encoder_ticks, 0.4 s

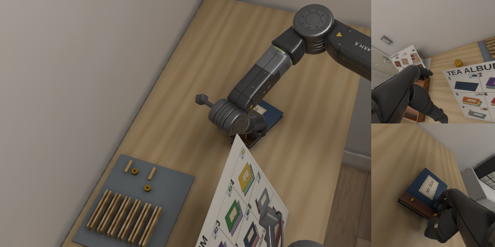R joints 98 56 -115 93 -91 105 -3, 403 -409 18, 0 1 -100, -77 -64 0, 15, tips 17 25 107, 17 68 108, 6 44 74, -10 41 65, -22 41 58. L joints 90 27 -45 86 50 -106 38, 588 171 318, 0 0 -100, -100 0 0, 96, tips 15 12 123, 21 -106 124, 4 -106 125, -13 -107 122, -28 -104 102. Torso joints 245. Base. Camera 649 405 1116, -6 -63 -78, -99 13 -2
3167,2680,745,3103,1018,3246,2013,15,17,25,107,17,68,108,6,44,74,-10,41,65,-22,41,58,3076,2352,1539,3026,2622,838,2486,96,15,12,123,21,-106,124,4,-106,125,-13,-107,122,-28,-104,102,245,0,0,2048

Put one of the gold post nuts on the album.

3185,2686,752,3114,1022,3266,2007,16,17,25,107,18,68,108,6,44,74,-10,40,66,-22,40,59,3076,2352,1539,3026,2622,838,2486,96,15,12,123,21,-106,124,4,-106,125,-13,-107,122,-28,-104,102,245,0,0,2048
